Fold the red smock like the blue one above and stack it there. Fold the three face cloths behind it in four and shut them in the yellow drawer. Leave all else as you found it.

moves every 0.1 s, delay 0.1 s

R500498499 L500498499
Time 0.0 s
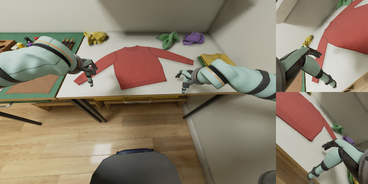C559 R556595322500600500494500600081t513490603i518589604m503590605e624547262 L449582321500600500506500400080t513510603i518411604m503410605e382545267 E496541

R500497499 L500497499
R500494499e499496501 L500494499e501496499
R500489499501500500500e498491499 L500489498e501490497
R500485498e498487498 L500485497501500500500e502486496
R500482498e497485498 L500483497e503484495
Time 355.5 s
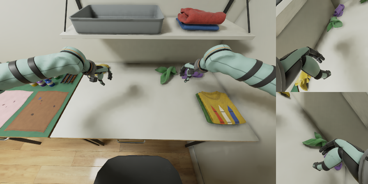C554 R564590343500600499490502599037t512515605i518564606m503564605e621550268 L456590336500600499452499412037t512485604i518436605m504436605e382544276 E500541

R500516498e503521505 L500516498e498525506
R500516499501500500500e503521505 L500517499e498526507
R500515499e503520505 L500515499e497525506
R500509498e503517505 L500508498e497521506
R500499498 L500500497501500500500e499512504
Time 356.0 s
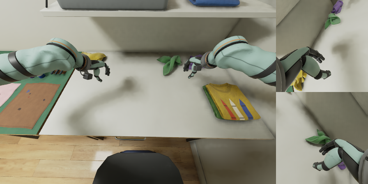C557 R564585335500600499490501600037t512515605i518564606m503564605e622545262 L456585329500600499452499412037t512485604i518436605m504436605e381541271 E500541

R500496498 L499497498
R500496497501500500500 L500496498
hold
hold
R495504507500503500500t500501500i500499500m500499500
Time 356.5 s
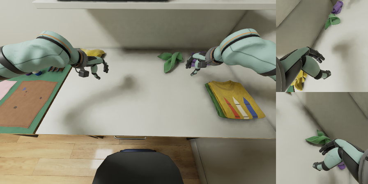C558 R564582333500600500490500600037t512515605i518564606m503564605e623544261 L456582327500600500452500412037t512485604i518436605m504436605e380541270 E500541

R489507512500506500500
R485509514500509500500
R484510516500512500500
R483511519500513500500
R482512520500513500500
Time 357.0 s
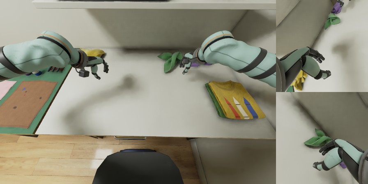C558 R557587341500600499506501600035t513515605i518563606m503563605e617548270 L456582327500600500452500412037t512485604i518436605m504436605e380541270 E500541

R482513519501513500500
R482514518501512500500
R484516517501510500500
R486518515501507500500
R489520511500504500500
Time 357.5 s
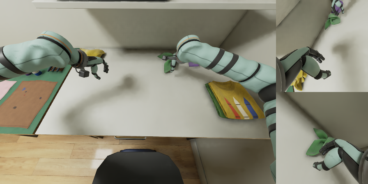C558 R548595351500600499528501596035t513515605i518563606m503563605e603554283 L456582327500600500452500412037t512485604i518436605m504436605e380541270 E500541

R492521508
R496520505
R498517502
R499510499
hold
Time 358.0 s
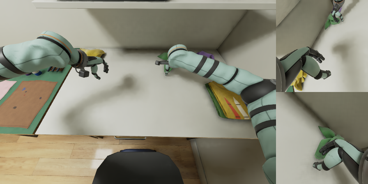C558 R545606355500600499530501595035t513515605i518563606m503563605e597561286 L456582327500600500452500412037t512485604i518436605m504436605e380541270 E500541

hold
hold
hold
Rm501500501
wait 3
R500500499m500501502
Ri500501500
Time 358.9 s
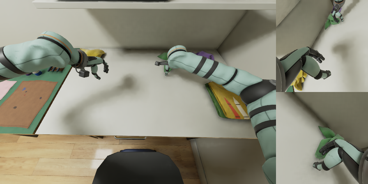C558 R545606355500600500530500595034t513515605i518563606m504562605e597561286 L456582327500600500452500412037t512485604i518436605m504436605e380541270 E500541

Ri500501499
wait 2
Ri500500501m500502501
Rt500504500i500498501m500497500
Rt500506500i500496501m500494500
Ri500494500
Rt500505500i500494500m500495500
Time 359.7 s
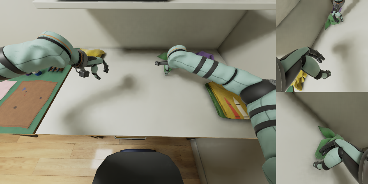C558 R545606356500600500530500595030t513518605i518562606m503560605e597561286 L456582327500600500452500412037t512485604i518436605m504436605e380541270 E500541

Rt500505500i500493500m500495500
Rt500505500i500494500m500495501
Rt500505500i500493500
Rt500505499i500493499m500496500
Rt500505499i500493499m500495500
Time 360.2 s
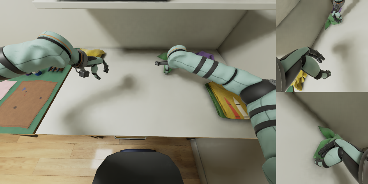C558 R545606356500600500530500595013t513526605i518552606m504552605e597561286 L456582327500600500452500412037t512485604i518436605m504436605e380541270 E500541

Rt500505500i500493500m500495500
Ri500495500
Rt500504500i500494500m500496501
Rt500506499i500493498m500496500
Rt500507499i500494498m500496500
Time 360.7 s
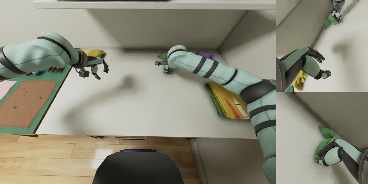C558 R545606355500600500530500595003t513529605i518544606m504545605e597561286 L456582327500600500452500412037t512485604i518436605m504436605e380541270 E500541

Rt500507499i500495498m500495500
Rt500502499
Rt501512496i499495498m500498499
Rt504528488i497484493m501493496
R501501499t506541476i496476486m501489492
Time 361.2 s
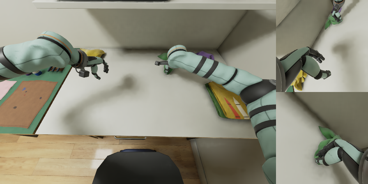C558 R545606356500600500530500595000t512530605i519541605m503542605e597561286 L456582327500600500452500412037t512485604i518436605m504436605e380541270 E500541

Rt507542472i496474483m501487492
Rt507541472i496474483
hold
R501501498
hold
hold
